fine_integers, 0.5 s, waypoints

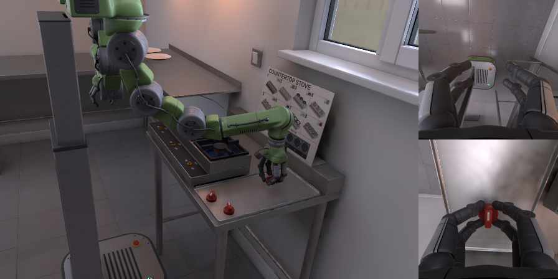R 552 -394 50, 0 0 -100, -11 99 0, 11, tips 20 -12 145, 18 15 145, -18 13 145, -18 -14 145. L 91 453 121, 0 0 -100, 100 6 0, 60, tips 18 38 147, 18 -38 146, -18 -38 146, -18 38 146. Base. Camera -160 -1266 728, 41 81 -43, 90 -43 5
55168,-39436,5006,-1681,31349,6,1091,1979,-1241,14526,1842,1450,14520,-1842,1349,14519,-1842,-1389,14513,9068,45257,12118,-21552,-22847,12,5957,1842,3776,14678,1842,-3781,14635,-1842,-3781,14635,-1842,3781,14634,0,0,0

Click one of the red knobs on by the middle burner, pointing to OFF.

50322,-31368,12631,-11099,29412,29,0,1791,1321,13108,1842,-2192,12309,-1842,-2187,12266,-1842,2160,12309,9011,45310,12093,-21557,-22853,22,6003,1842,3756,14697,1842,-3851,14708,-1842,-3851,14708,-1842,3852,14707,-1,0,-3
